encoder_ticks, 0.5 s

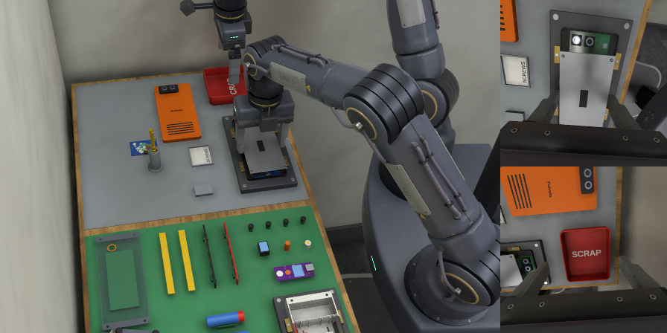R joints 30 20 24 89 -29 73 -8, 458 -358 90, 0 0 -100, 16 -99 0, 110. L joints -45 52 7 77 -20 67 -20, 397 -156 42, 0 0 -100, -98 -18 0, 76. Torso joints 398. Base. Camera 512 827 1069, -7 -67 -74, -100 5 4
2393,2271,2326,3056,1715,2877,1958,110,1541,2643,2126,2928,1824,2813,1822,76,398,0,0,2048

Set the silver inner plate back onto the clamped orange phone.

2391,2270,2327,3056,1715,2878,1960,110,1544,2642,2127,2931,1822,2813,1815,74,398,0,0,2048
